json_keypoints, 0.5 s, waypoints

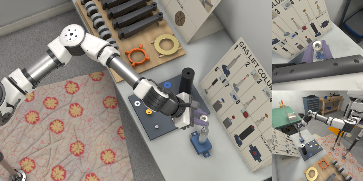R 815 -415 250, 61 -44 -66, -58 -81 0, 24. Base. Camera 285 -809 1682, 25 38 -89, 82 -57 -1
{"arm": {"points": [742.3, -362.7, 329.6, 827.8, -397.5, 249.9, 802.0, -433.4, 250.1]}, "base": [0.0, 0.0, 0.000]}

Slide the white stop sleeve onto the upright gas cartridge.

{"arm": {"points": [753.5, -375.3, 314.3, 833.5, -416.6, 234.4, 822.4, -433.2, 234.3]}, "base": [0.5, -0.3, 0.000]}
